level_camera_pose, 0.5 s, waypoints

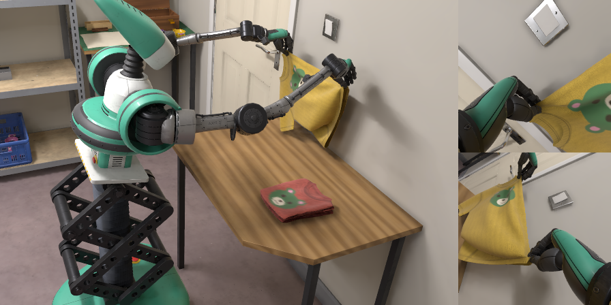R 450 688 1674, 52 79 31, -5 -33 94, 0, tips 13 46 123, 22 51 126, 2 50 127, -12 47 122, -28 49 109. L 284 692 2012, 51 82 26, -75 57 -34, 0, tips 15 -37 125, 22 -52 126, 4 -52 126, -12 -47 122, -28 -49 109. Base. Camera 1799, 3 51 86, 100 -5 0
R612672669552579531495467594000t500500500i500500500m500500500r500500500l500500500 L571673753551582526425557466000t500500500i500500500m500500500r500500500l500500500 B500500500

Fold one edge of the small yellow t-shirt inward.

R611678667552580530496467594000t508539475i497475487m503484491r500501500l500501500 L568679752551582526426557466000t507454473i496528486m500515492
